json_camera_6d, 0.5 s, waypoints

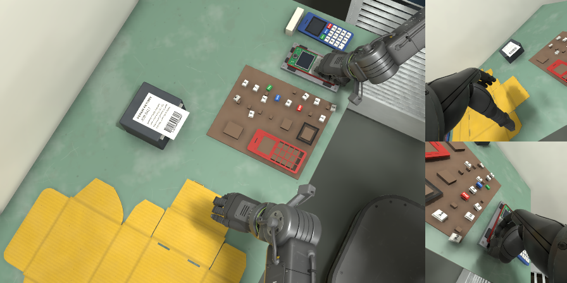R 293 -151 1268, 21 27 94, -83 -46 32, 4, tips 14 27 90, 15 52 92, 6 36 61, -8 34 54, -18 33 48. L 63 138 1002, 9 30 95, 88 43 -22, 81, tips 13 10 103, 18 -89 104, 3 -90 105, -11 -90 102, -24 -88 86. Camera 2010, -9 -30 -95
{"right": {"position": [0.293, -0.151, 1.268], "rotation": [-0.521, 0.845, -0.121, -0.826, -0.463, 0.321], "gripper": 0.004, "thumb": [0.014, 0.027, 0.090], "index": [0.015, 0.052, 0.092], "middle": [0.006, 0.036, 0.061], "ring": [-0.008, 0.034, 0.054], "little": [-0.018, 0.033, 0.048]}, "left": {"position": [0.063, 0.138, 1.002], "rotation": [0.474, -0.852, 0.221, 0.875, 0.429, -0.223], "gripper": 0.081, "thumb": [0.013, 0.010, 0.103], "index": [0.018, -0.089, 0.104], "middle": [0.003, -0.090, 0.105], "ring": [-0.011, -0.090, 0.102], "little": [-0.024, -0.088, 0.086]}}

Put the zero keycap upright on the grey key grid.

{"right": {"position": [0.276, -0.136, 1.246], "rotation": [-0.446, 0.875, -0.185, -0.884, -0.400, 0.241], "gripper": 0.004, "thumb": [0.014, 0.027, 0.090], "index": [0.015, 0.052, 0.092], "middle": [0.006, 0.036, 0.062], "ring": [-0.008, 0.034, 0.055], "little": [-0.018, 0.033, 0.050]}, "left": {"position": [0.063, 0.138, 1.002], "rotation": [0.474, -0.852, 0.221, 0.875, 0.429, -0.223], "gripper": 0.081, "thumb": [0.013, 0.010, 0.103], "index": [0.018, -0.089, 0.104], "middle": [0.003, -0.090, 0.105], "ring": [-0.011, -0.090, 0.102], "little": [-0.024, -0.088, 0.086]}}
